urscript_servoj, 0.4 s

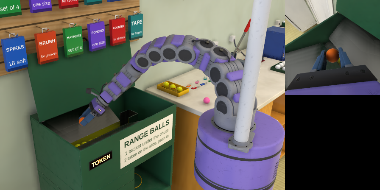R joints 33 23 -23 16 -78 -12 -117, 747 80 1032, 52 52 -68, 70 -72 -1, 40. Torso joints 274. Base. Camera -182 1231 1850, 42 -81 -42, -89 -46 1
servoj([0.5771, 0.4016, -0.3961, 0.2874, -1.3533, -0.2094, -2.0477])
rq_move(145)
set_torso([0.274])
set_base([0.000, 0.000, 0.0000])

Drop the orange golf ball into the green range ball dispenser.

servoj([0.3577, 0.4915, -0.2498, 0.2093, -1.7484, -0.1857, -1.8525])
rq_move(177)
